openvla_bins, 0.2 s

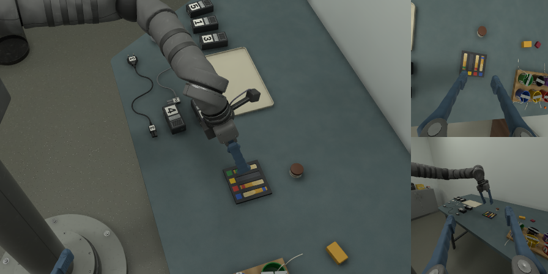R -209 255 845, 52 -67 53, 84 33 -42, 124. L 80 50 1126, 32 61 72, 28 67 -69, 60. Camera 1113, 0 -55 -83

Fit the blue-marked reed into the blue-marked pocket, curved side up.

done
